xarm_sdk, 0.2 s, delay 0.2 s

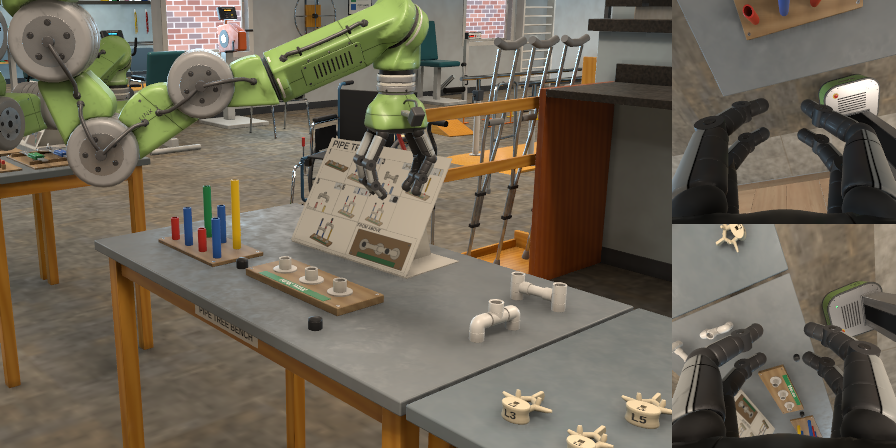R 497 -461 1186, 1 0 -100, -93 36 -1, 42, tips 18 -29 146, 18 29 146, -18 29 146, -18 -29 146. L 497 472 1096, 1 0 -100, -30 -96 0, 33, tips 18 25 147, 18 -24 147, -18 -24 147, -18 24 147. Base. Camera -412 -1349 1467, 64 72 -26, 75 -66 0
right.set_servo_cartesian([497.3, -460.7, 1185.6, -179.6, 0.3, -111.3])
right.set_gripper_position(283)
right.move_thumb(18.4, -29.0, 146.3)
right.move_index(18.4, 29.0, 146.3)
right.move_middle(-18.4, 29.0, 146.3)
right.move_ring(-18.4, -28.9, 146.3)
left.set_servo_cartesian([497.4, 472.0, 1096.4, -179.8, -0.4, -17.2])
left.set_gripper_position(220)
left.move_thumb(18.4, 24.7, 146.7)
left.move_index(18.4, -24.0, 146.8)
left.move_middle(-18.4, -24.0, 146.8)
left.move_ring(-18.4, 24.0, 146.5)
base.move(0.0, 0.0, 0.0)

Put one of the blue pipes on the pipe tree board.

right.set_servo_cartesian([504.8, -462.1, 1181.6, -180.0, 0.2, -111.3])
right.set_gripper_position(285)
right.move_thumb(18.4, -29.5, 146.3)
right.move_index(18.4, 29.3, 146.4)
right.move_middle(-18.4, 29.3, 146.4)
right.move_ring(-18.4, -29.2, 146.4)
left.set_servo_cartesian([504.4, 470.4, 1093.8, -179.8, 0.0, -17.2])
left.set_gripper_position(222)
left.move_index(18.4, -24.3, 146.9)
left.move_middle(-18.4, -24.4, 146.9)
left.move_ring(-18.4, 24.0, 146.9)
base.move(69.8, -19.4, 0.0)
